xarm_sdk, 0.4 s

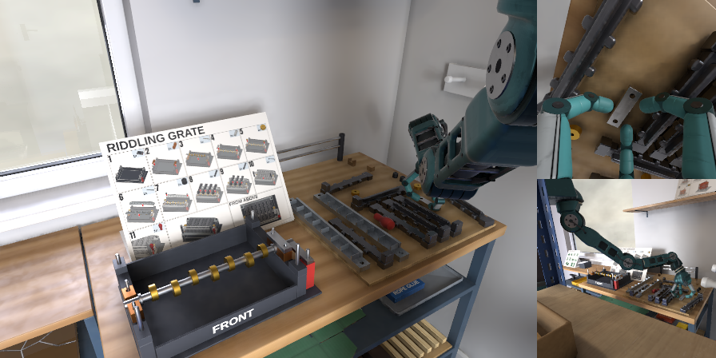R 578 -267 19, 0 0 -100, -30 95 0, 41, tips 0 -29 137, 25 14 136, -25 14 137. Base. Camera -205 324 562, 87 -15 -46, -18 -98 -1
arm.set_servo_cartesian([578.4, -267.5, 18.5, 179.9, 0.3, -162.4])
arm.set_gripper_position(238)
arm.move_thumb(0.0, -29.1, 136.7)
arm.move_index(25.1, 14.5, 136.4)
arm.move_middle(-24.9, 14.4, 136.7)
base.move(0.0, 0.0, 0.0)

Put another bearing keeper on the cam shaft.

arm.set_servo_cartesian([578.5, -267.6, 8.4, 180.0, 0.3, -162.4])
arm.move_thumb(0.0, -28.8, 136.9)
arm.move_index(25.0, 14.4, 136.5)
arm.move_middle(-25.1, 14.5, 136.8)
